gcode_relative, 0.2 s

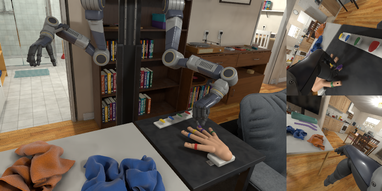R 226 -432 233, 36 15 -92, 87 -42 27, 96, tips 15 -12 123, 21 106 124, 4 106 125, -13 107 122, -28 104 102. L 523 246 52, 25 -3 -97, -8 100 -5, 2, tips 15 -34 124, 16 -58 125, 7 -44 73, -9 -40 65, -21 -40 57. Base. Camera 1216 -168 510, -89 19 -41, 18 98 6

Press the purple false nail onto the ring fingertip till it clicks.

T2 G91 G1 X0.0 Y0.3 Z-4.1 A0.0 B0.0 C0.0 S7.1
T2 M100 (middle) 0.0 0.1 1.0
T2 M100 (little) -0.1 0.0 1.2
